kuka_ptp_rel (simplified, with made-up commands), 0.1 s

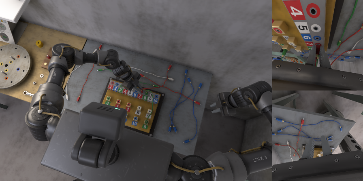R joints 81 64 -97 108 -71 9 18, 412 -381 196, -13 28 -95, -91 -42 0, 21. L joints 63 27 -97 95 -44 0 44, 423 36 90, -16 -58 -80, 96 -27 0, 12. Torso joints 896. Base. Camera 83 -101 1238, 27 13 -95, 32 -95 -4

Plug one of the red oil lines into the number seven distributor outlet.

R: PTP_REL {A1 0.00, A2 -0.02, A3 -0.01, A4 -0.07, A5 0.00, A6 0.02, A7 -0.05}
L: PTP_REL {A1 -0.25, A2 -0.15, A3 -0.10, A4 -0.51, A5 0.18, A6 0.09, A7 -0.38}
L: GRIP(0.0)
